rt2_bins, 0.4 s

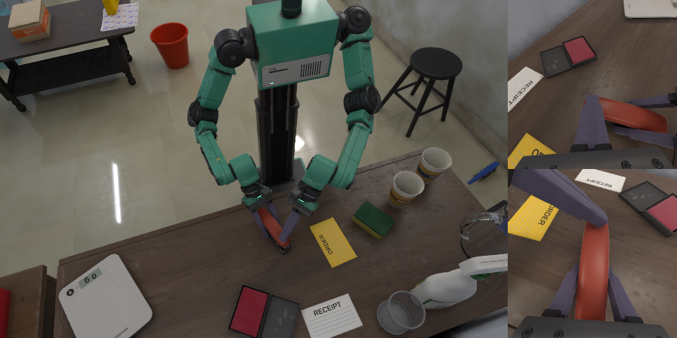R 534 -192 15, 62 21 -76, 33 -94 1, 40. L 590 -170 75, 45 -57 -69, -78 -62 0, 0. Camera 926 -286 936, -57 8 -82, 22 97 -6

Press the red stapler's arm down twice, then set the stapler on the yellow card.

0 128 128 128 128 128 128 160 129 128 103 128 128 128 255
